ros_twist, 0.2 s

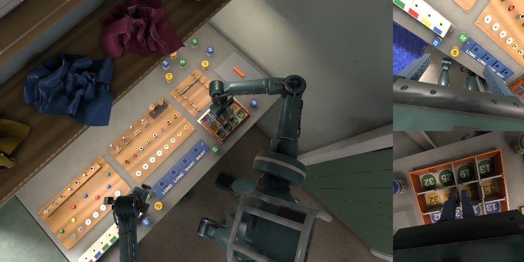R 300 -409 54, -34 14 -93, 39 92 0, 13. L 472 90 231, 0 0 -100, 0 -100 0, 110. Base. Camera 292 -33 1239, 9 -21 -97, -93 -38 0

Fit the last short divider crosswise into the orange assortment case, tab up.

right_twist: {linear: {x: 0.044, y: -0.020, z: 0.144}, angular: {x: -0.02, y: -0.06, z: -0.35}}
right_gripper: {position: 0.022}
left_twist: {linear: {x: 0.000, y: 0.000, z: 0.000}, angular: {x: 0.00, y: 0.00, z: 0.00}}
left_gripper: {position: 0.110}
cmd_vel: {linear: {x: 0.000, y: 0.000}, angular: {z: 0.00}}
